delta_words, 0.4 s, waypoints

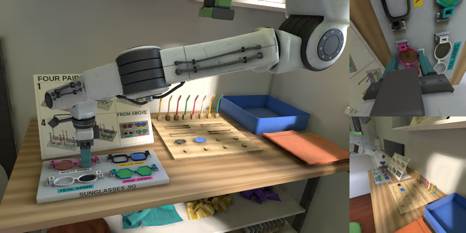R -255 469 723, 0 100 0, 35 0 -94, 56. Base. Camera 508, 3 37 93, 100 -9 0

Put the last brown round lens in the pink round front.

R left 5 up 4 away 15 open 1 B500500500
